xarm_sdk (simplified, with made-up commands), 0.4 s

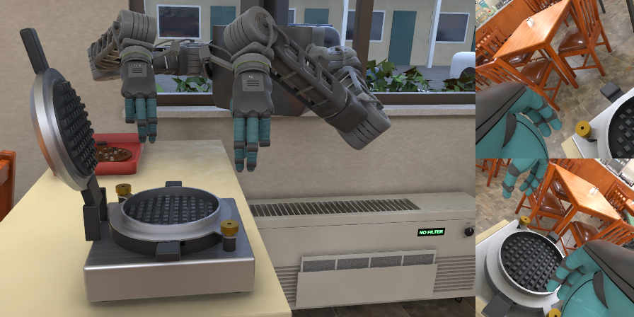R 631 26 1058, 1 0 -100, 78 63 1, 38, tips 14 20 124, 24 74 126, 6 73 126, -10 40 66. L 675 263 1056, 0 0 -100, -86 -50 0, 50, tips 15 -15 124, 24 -79 125, 6 -79 125, -10 -40 66. Base. Camera 1284 560 1261, -85 -43 -29, -46 89 2
right.set_servo_cartesian([630.5, 26.4, 1057.8, 179.5, 0.1, 129.0])
right.set_gripper_position(335)
right.move_thumb(14.5, 20.4, 124.3)
right.move_index(24.0, 73.6, 125.5)
right.move_middle(6.0, 73.0, 125.7)
right.move_ring(-9.7, 40.2, 65.9)
left.set_servo_cartesian([675.2, 263.5, 1055.6, 179.9, 0.3, -59.9])
left.set_gripper_position(439)
left.move_thumb(15.0, -14.7, 123.9)
left.move_index(23.8, -79.1, 125.4)
left.move_middle(6.3, -79.4, 125.0)
left.move_ring(-9.8, -40.4, 65.6)
base.move(0.0, 0.0, 0.0)

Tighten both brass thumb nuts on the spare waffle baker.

right.set_servo_cartesian([627.5, 26.8, 1060.5, 179.7, 0.0, 129.0])
right.set_gripper_position(340)
right.move_thumb(14.3, 20.2, 124.6)
right.move_index(23.8, 73.8, 125.5)
right.move_middle(5.9, 73.7, 125.4)
right.move_ring(-9.7, 40.2, 66.0)
left.set_servo_cartesian([675.4, 263.4, 1055.7, 179.9, 0.3, -59.9])
left.set_gripper_position(440)
left.move_thumb(15.0, -14.5, 123.9)
left.move_index(23.8, -79.2, 125.4)
left.move_middle(6.2, -79.5, 125.0)
left.move_ring(-9.8, -40.4, 65.7)
base.move(0.0, -0.1, 0.0)
